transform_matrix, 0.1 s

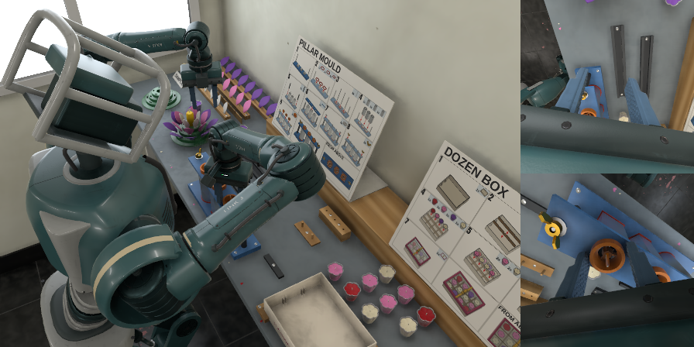R 331 85 130, 0 0 -100, -71 71 0, 48. L 400 388 231, 0 0 -100, 94 -34 0, 49. Base. Camera -9 -725 992, 35 66 -66, 88 -48 -1
right matrix: -0.706 -0.708 -0.003 0.331 -0.708 0.706 -0.003 0.085 0.004 0.000 -1.000 0.130; gripper: 0.048
left matrix: 0.344 0.939 0.003 0.400 0.939 -0.344 -0.002 0.388 -0.001 0.003 -1.000 0.231; gripper: 0.049
base: 0.000 0.000 0.000

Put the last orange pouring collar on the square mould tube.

right matrix: -0.706 -0.708 -0.003 0.331 -0.708 0.706 -0.003 0.085 0.004 0.000 -1.000 0.136; gripper: 0.055
left matrix: 0.344 0.939 0.002 0.400 0.939 -0.344 -0.002 0.388 -0.001 0.003 -1.000 0.231
